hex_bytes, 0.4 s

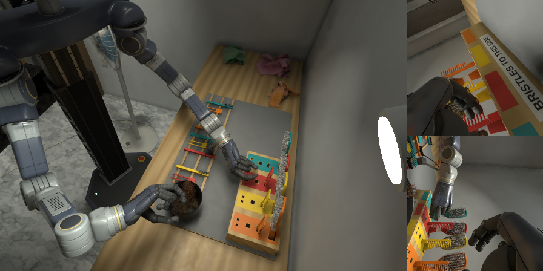R -45 598 235, 88 47 -10, 29 -35 89, 34, tips 15 22 124, 23 71 125, 6 71 125, -10 41 66, -21 39 60. L 211 736 434, 92 27 -27, 27 2 96, 23, tips 14 -28 125, 22 -65 126, 5 -66 126, -10 -40 66, -22 -39 60. Base. Camera 850, 3 78 63, 100 -4 0

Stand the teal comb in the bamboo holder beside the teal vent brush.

800800800800800800A49800800800800800800800800800800800800800800800819A68467816CBA7FEC2D80080080080980680D800800800800800800800800800800800800
